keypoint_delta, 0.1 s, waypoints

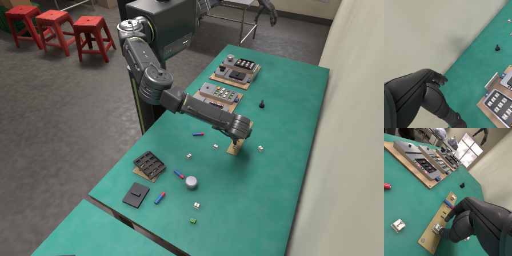R 183 717 627, 0 100 1, 46 0 89, 8, tips 12 25 104, 13 54 105, 6 36 62, -8 34 55, -18 32 50. L 383 499 1267, 0 100 0, -79 0 62, 81, tips 13 10 103, 18 -89 104, 3 -90 105, -11 -90 102, -24 -88 86. Base. Camera 763, 0 72 70, 100 0 0

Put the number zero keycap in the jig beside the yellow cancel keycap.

R500508500497499494502500502t500500500i500500500m500500500r500500500l500500500 L500500500500500501500500501 B500500500
